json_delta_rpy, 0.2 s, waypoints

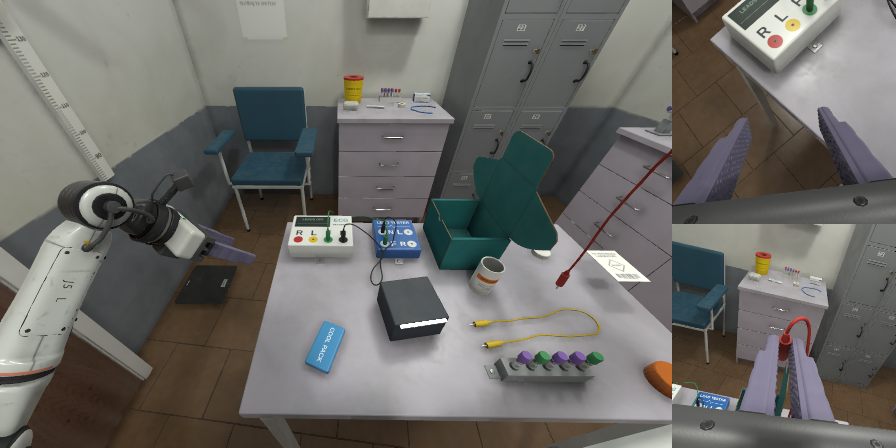R 332 -486 649, 92 -21 -33, -21 -98 5, 12. L 579 90 153, 34 -48 -81, -82 -57 0, 70. Base. Camera 152 -22 553, 74 -20 -65, -26 -96 0

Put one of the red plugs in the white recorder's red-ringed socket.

{"right": {"position": {"x": 26.3, "y": 54.8, "z": 9.8}, "rotation": {"roll": -4.1, "pitch": 0.2, "yaw": 2.5}, "grip": 0.00}, "left": {"position": {"x": 0.4, "y": 0.2, "z": -0.1}}, "base": {"forward": 0.1, "left": -0.1, "turn_left": 0.0}}
